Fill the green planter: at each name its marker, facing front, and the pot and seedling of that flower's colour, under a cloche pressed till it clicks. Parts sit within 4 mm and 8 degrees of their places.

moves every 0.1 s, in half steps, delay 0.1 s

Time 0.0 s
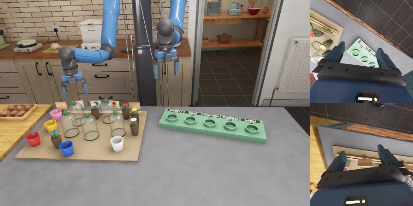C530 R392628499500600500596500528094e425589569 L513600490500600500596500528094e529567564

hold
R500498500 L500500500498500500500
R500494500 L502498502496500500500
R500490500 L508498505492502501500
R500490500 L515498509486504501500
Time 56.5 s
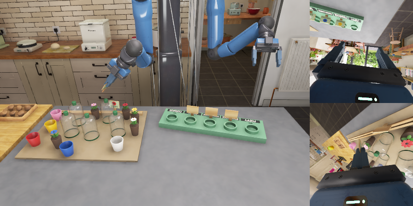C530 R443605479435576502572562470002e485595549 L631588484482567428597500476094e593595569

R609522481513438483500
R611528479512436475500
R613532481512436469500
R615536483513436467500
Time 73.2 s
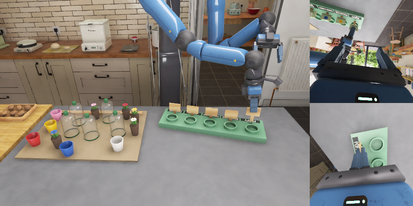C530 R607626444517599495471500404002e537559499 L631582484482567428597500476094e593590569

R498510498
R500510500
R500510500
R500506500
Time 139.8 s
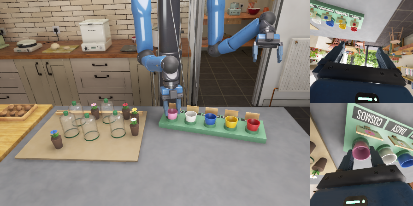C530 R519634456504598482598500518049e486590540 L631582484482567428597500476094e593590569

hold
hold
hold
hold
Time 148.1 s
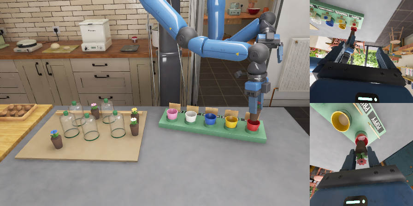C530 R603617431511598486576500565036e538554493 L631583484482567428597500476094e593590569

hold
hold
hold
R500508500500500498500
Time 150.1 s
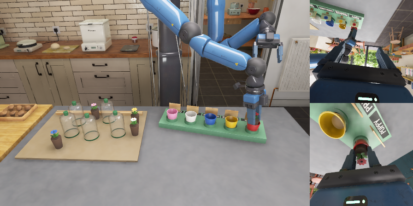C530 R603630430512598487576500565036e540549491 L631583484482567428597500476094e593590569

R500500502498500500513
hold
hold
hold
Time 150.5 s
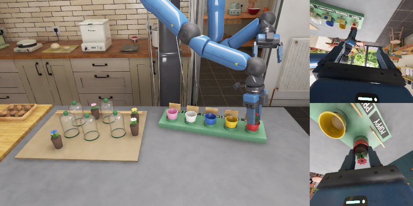C530 R603630431512598486576500566047e540550491 L631582484482567428597500476094e593590569

hold
hold
R500492500
R498482500
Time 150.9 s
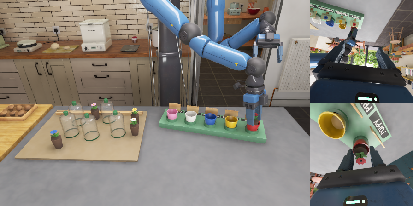C530 R603630431512598486576500565049e540550491 L631583484482567428597500476094e593590569

R498466500
R498448500
R494430500
R484422503500502500500
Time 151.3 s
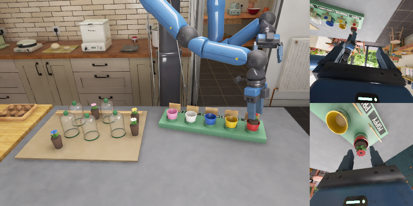C530 R603621431512598486576500565049e538553493 L631583484482567428597500476094e593590569

R466430507502504500500
R449442510502506500500
R427464514500510500500
R409486517500512502503
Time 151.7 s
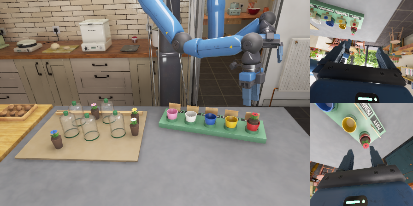C530 R594606432512598486578500563049e533561496 L631583484482567428597500476094e593590569

R399502520500512502500
R395510518500512500500
R393516521502512500500
R393518521502512502500
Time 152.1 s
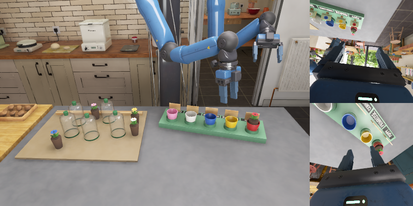C530 R572606437511598484583500555052e519573503 L631582484482567428597500476094e593590569

R393518519500512502500
R395516518500512502500
R393516521502512502500
R395516520500512502500
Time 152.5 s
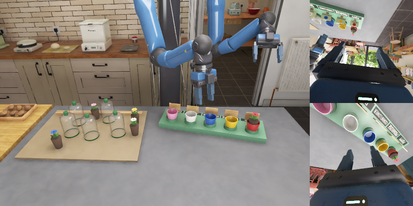C530 R549610441509598484588500548052e506582512 L631583484482567428597500476094e593590569

R395518520500514500500
R395516520500514500500
R395516520500512502500
R395516520500512502500
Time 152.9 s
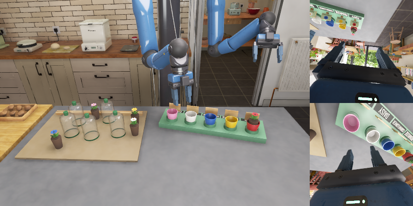C530 R526613445508598483592499539052e494587522 L631582484482567428597500476094e593590569

R395516520502512502500
R395516520502512502500
R395516518500512502500
R397514518500512500500
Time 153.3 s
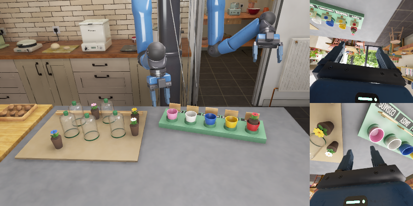C530 R503617450506598483595500530052e487589531 L631582484482567428597500476094e593590569

R401516520500512500500
R407516517500512502500
R423516514500508502500
R441514511500506502500
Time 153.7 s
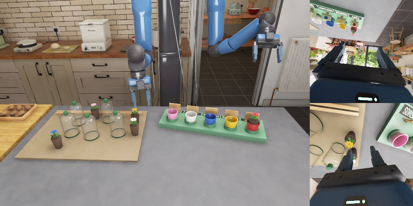C530 R481620454505598483598499522052e485590538 L631582484482567428597500476094e593590569

R462510507500506502500
R480506504
R492504501
hold
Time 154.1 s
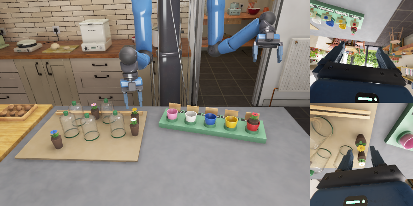C530 R474622455504598483598500519052e484590540 L631582484482567428597500476094e593590569

hold
hold
hold
R500512500
R500526500500500500497
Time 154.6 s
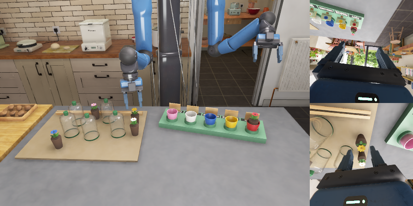C530 R474623455503598483598500519052e484590540 L631582484482567428597500476094e593590569

R500540500
R500546500
R500542502
R500530502500500500496
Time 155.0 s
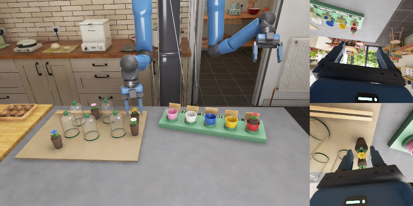C530 R474632455503599483598500519049e485590542 L631582484482567428597500476094e593590569

R500516500
R500508500500500500497
hold
R500500500500500500497
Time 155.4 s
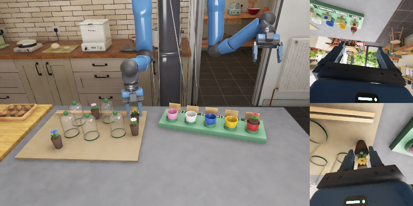C530 R474635455503599483598500519044e485590543 L631582484482567428597500476094e593590569

hold
R500500500500500500497
hold
hold
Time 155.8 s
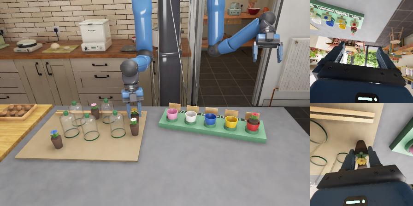C530 R474635455503599483598500519039e485590543 L631582484482567428597500476094e593590569

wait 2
R500498500500500500497
R500500500500500500496
R500500500
hold
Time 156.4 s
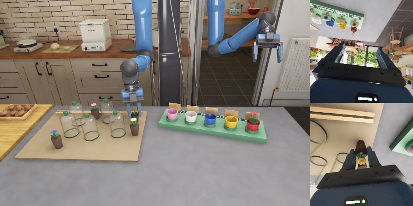C530 R474635455503599483598500519036e485590543 L631582484482567428597500476094e593590569

hold
R502494500
R506486500
R516474497
R530466496
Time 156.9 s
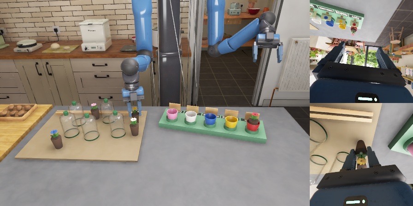C530 R475633455503599483598500519035e485590543 L631582484482567428597500476094e593590569

R550458492
R565452489 L500500500
R579450486
R589452483
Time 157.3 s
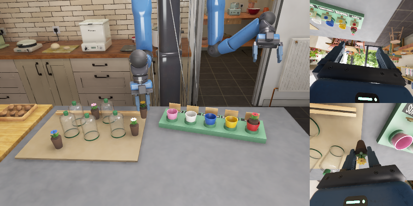C530 R487624453503599483598500519035e485590540 L631582484482567428597500476094e593590569

R595460482
R597468484
R599478484
R601484482
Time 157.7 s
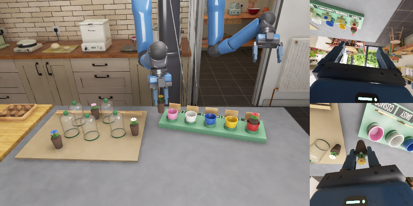C530 R508615450503599483598500519035e487589532 L631583484482567428597500476094e593590569

R601492482
R603498482
R603500482
R603498482
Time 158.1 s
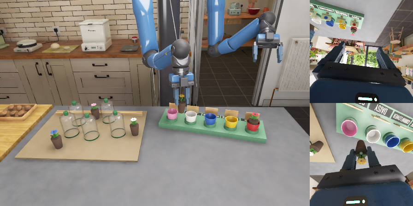C530 R531614446503599483598501519035e495587522 L631583484482567428597500476094e593590569

R603500482
R603500482
R603500482
R601502482
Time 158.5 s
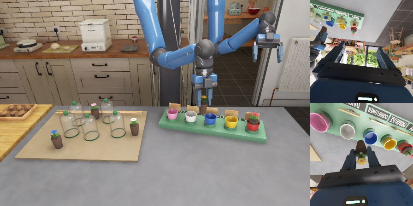C530 R554614442503599483598500519035e506583514 L631583484482567428597500476094e593590569

R597504482
R591504483
R575506486
R555506490
